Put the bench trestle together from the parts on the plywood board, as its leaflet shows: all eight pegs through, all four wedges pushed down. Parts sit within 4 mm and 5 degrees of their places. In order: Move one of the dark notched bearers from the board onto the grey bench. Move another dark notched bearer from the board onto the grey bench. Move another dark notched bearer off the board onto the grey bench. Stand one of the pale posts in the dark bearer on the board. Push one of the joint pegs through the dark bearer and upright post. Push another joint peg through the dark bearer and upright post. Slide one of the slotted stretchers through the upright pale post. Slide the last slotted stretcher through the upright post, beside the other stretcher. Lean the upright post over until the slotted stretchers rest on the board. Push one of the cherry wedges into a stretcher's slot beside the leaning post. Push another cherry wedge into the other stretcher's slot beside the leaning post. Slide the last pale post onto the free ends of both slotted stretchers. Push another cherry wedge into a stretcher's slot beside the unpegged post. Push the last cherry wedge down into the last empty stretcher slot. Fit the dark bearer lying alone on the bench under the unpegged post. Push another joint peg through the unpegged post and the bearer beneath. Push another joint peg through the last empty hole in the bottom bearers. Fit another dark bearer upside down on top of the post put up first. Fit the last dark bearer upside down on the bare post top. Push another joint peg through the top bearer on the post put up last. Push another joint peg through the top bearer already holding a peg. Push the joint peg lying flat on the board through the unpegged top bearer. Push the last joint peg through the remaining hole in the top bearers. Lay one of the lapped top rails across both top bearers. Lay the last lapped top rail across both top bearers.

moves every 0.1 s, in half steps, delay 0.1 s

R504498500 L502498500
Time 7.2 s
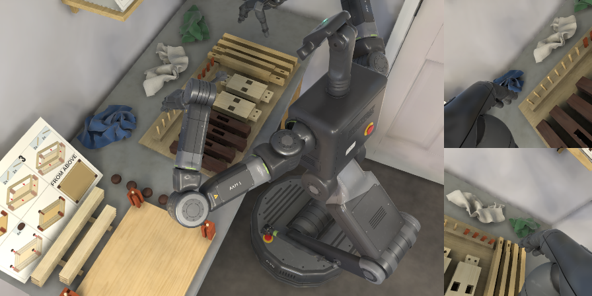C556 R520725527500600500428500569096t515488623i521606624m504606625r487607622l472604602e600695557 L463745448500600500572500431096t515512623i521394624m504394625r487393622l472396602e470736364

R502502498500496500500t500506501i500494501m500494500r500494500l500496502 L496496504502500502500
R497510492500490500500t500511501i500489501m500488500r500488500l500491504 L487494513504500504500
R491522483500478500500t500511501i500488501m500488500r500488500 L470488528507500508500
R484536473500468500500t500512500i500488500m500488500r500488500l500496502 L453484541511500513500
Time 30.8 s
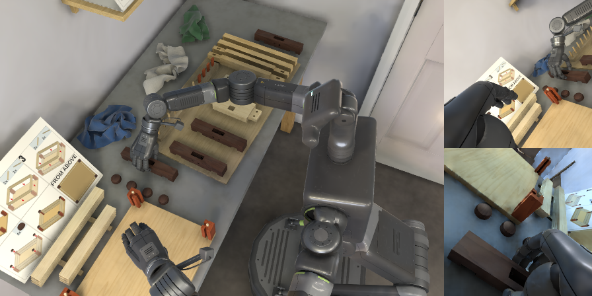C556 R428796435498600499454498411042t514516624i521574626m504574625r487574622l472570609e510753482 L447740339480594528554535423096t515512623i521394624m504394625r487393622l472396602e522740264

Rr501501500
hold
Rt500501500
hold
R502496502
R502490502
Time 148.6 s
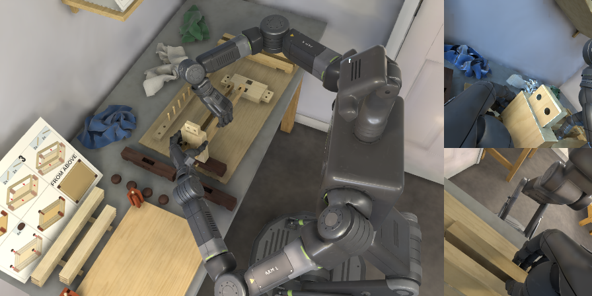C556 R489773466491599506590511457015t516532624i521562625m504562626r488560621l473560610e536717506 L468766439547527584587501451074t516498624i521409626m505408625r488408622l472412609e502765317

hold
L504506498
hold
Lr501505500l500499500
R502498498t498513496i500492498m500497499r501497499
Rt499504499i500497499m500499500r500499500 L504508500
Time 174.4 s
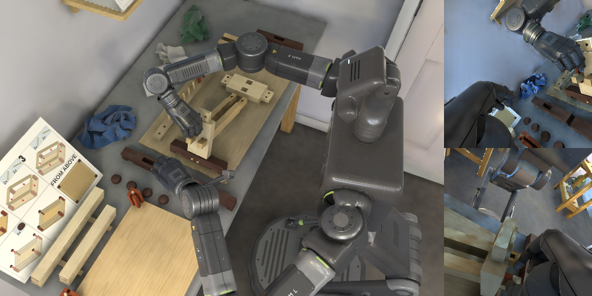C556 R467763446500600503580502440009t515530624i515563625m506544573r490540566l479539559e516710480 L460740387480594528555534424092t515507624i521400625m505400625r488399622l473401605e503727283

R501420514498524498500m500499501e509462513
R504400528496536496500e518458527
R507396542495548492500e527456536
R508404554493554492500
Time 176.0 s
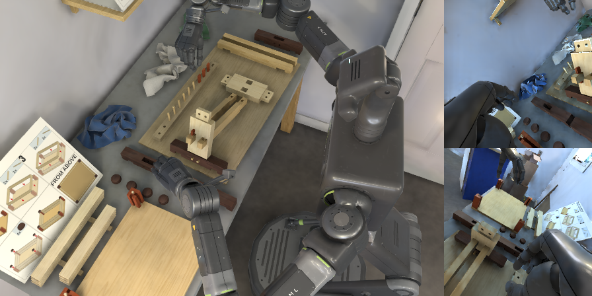C556 R472735496507597478446485417008t515530624i515563625m506543574r490540566l479539559e553702517 L460740387480594528555534424092t515507624i521400625m505400625r488399622l473401605e503727283

R514498581493562492500e562500528
R514498581493562492500e560500524
R514502583495562492500e556504520
R512498581495564492500e555496516
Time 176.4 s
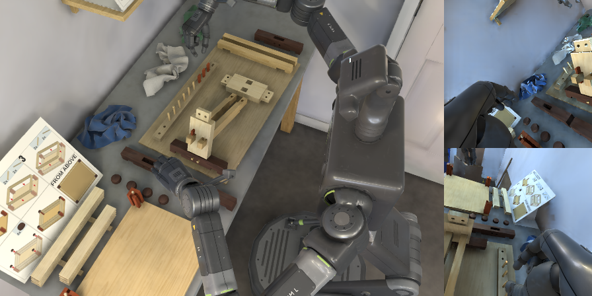C556 R474735512502596472416486448008t515530624i515563625m506543574r490540566l479539559e565702522 L460740387480594528555534424092t515507624i521400625m505400625r488399622l473401605e503727283

R512498581495564492500
R513494579493562492500 L502496498500500502500
R513498579493562492500
R513500579495562492500
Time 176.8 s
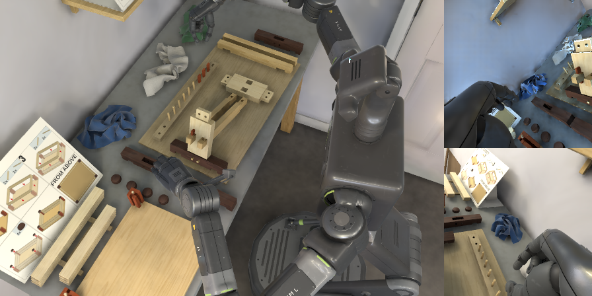C556 R475735529494595468401490488008t515530624i515563625m506543574r490540566l479539559e574702525 L460740387480594528555535424092t515507624i521400625m505400625r488399622l473401605e503727283

R511516573495558492500
R510536561496554494500
R509570549496548494500
R507596538498540494500e520518503
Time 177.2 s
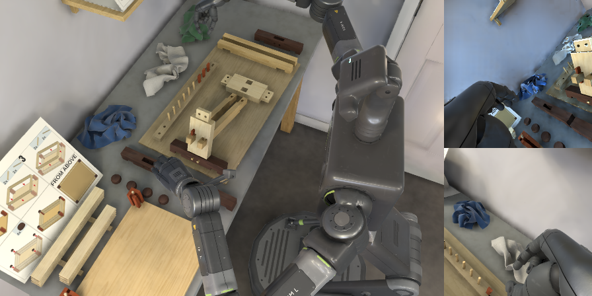C556 R477742542487594468404495526008t515530624i515563625m506543574r490540566l479539559e580704526 L460740387480594528555535424092t515507624i521400625m505400625r488399622l473401605e503727283

R506620530498534494500e508520503
R504630524498532496500e500524502
R505630522498530496500e494528500
R505618518498528496500e488524499
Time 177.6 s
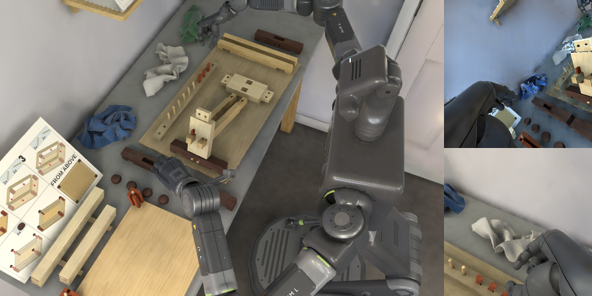C556 R477767548483594469412500547008t515530624i515563625m506543574r490540566l479539559e580709526 L460740387480594528555534424092t515507624i521400625m505400625r488399622l473401605e503727283

R503592514500522498500
R503566510500516498500
R502536506
R502512502500504500500
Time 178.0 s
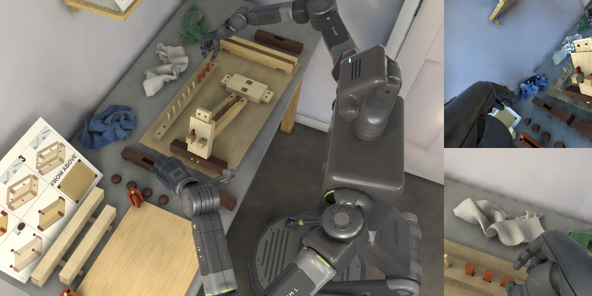C556 R478782550482594470418502557008t515530624i515563625m506543574r490540566l479539559e577712526 L460740387480594528555534424092t515507624i521400625m505400625r488399622l473401605e503727283

R500498498
hold
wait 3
R500496496
R500496494
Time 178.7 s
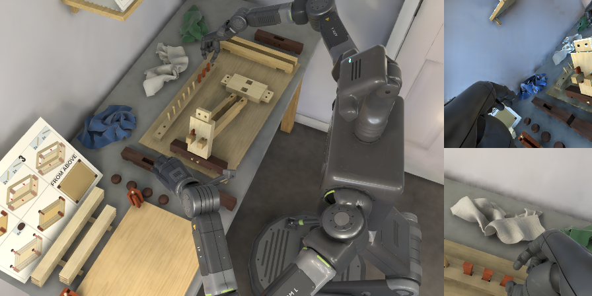C556 R477783550481594471418501557008t515530624i515563625m506543574r490540566l479539559e577712526 L460740387480594528555534424092t515507624i521400625m505400625r488399622l473401605e503727283

hold
hold
hold
R502502498
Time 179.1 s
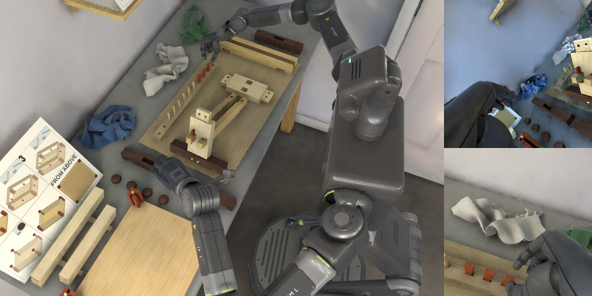C556 R477782550481594471418501557008t515530624i515563625m506543574r490540566l479539559e577712526 L460740387480594528555534424092t515507624i521400625m505400625r488399622l473401605e503727283

R502510498
R500520498
R500526498502500502500
R500526500
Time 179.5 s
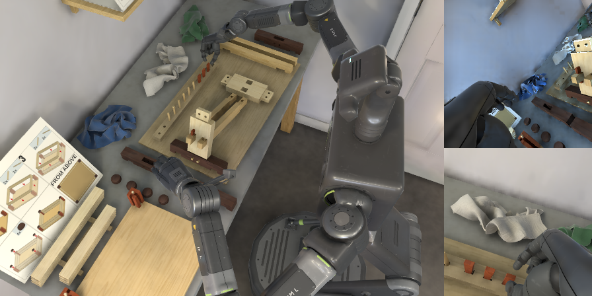C556 R477786550481594471418501557008t515530624i515563625m506543574r490540566l479539559e576714526 L460740387480594528555534424092t515507624i521400625m505400625r488399622l473401605e503727283

R502518500
R502508500
hold
hold
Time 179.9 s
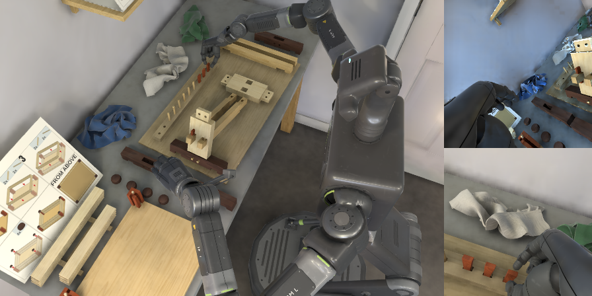C556 R477789550480594471418500557008t515530624i515563625m506543574r490540566l479539559e575715526 L460740387480594528555534424092t515507624i521400625m505400625r488399622l473401605e503727283

hold
Rt500504500i500495500
hold
Rt500504500i501494500
Rt500504500i501494500
Rt500504500i501494500
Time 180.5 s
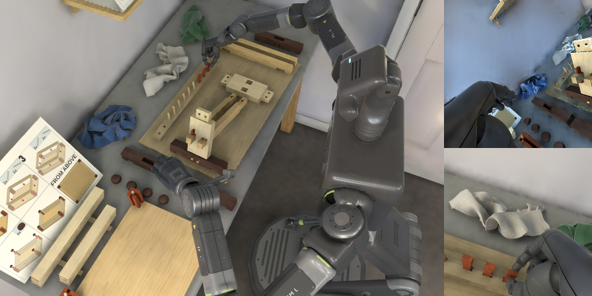C556 R477789550480594471418500557002t515534624i516558626m506543574r490540566l479539559e575715526 L460740387480594528555534424092t515507624i521400625m505400625r488399622l473401605e503727283

Rt500504500i501494499
Rt500502500i500497499
Rt501506498i501493498m500500499r500500498l500500499
Rt501511496i501490496m500500497r500500497l500500497
